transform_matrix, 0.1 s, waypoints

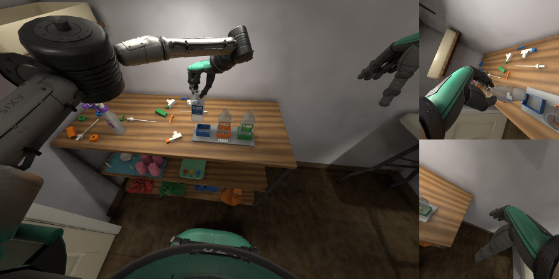R 477 -352 355, 0 0 -100, 98 -18 0, 96, tips 15 -12 123, 21 106 124, 4 106 125, -13 107 122, -28 104 102. L 590 105 241, -15 31 -94, -64 -76 -14, 18, tips 16 -29 124, 23 -63 125, 6 -62 125, -10 -43 56, -22 -42 51. Base. Camera 127 7 544, 62 8 -78, 11 -99 -1
right matrix: 0.175 0.985 0.001 0.477 0.985 -0.175 -0.003 -0.352 -0.003 0.001 -1.000 0.355; gripper: 0.096; thumb: 0.015 -0.012 0.123; index: 0.021 0.106 0.124; middle: 0.004 0.106 0.125; ring: -0.013 0.107 0.122; little: -0.028 0.104 0.102
left matrix: 0.757 -0.636 -0.150 0.590 -0.576 -0.758 0.305 0.105 -0.308 -0.145 -0.940 0.241; gripper: 0.018; thumb: 0.016 -0.029 0.124; index: 0.023 -0.063 0.125; middle: 0.006 -0.062 0.125; ring: -0.010 -0.043 0.056; little: -0.022 -0.042 0.051
base: 0.000 0.000 0.000

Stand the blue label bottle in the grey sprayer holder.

right matrix: 0.173 0.985 0.000 0.477 0.985 -0.173 0.000 -0.352 0.000 0.000 -1.000 0.355
left matrix: 0.710 -0.647 -0.278 0.588 -0.597 -0.763 0.249 0.093 -0.373 -0.011 -0.928 0.211; gripper: 0.004; thumb: 0.017 -0.046 0.119; index: 0.023 -0.056 0.123; middle: 0.006 -0.054 0.122; ring: -0.011 -0.043 0.055; little: -0.021 -0.042 0.051
base: -0.001 -0.001 0.000
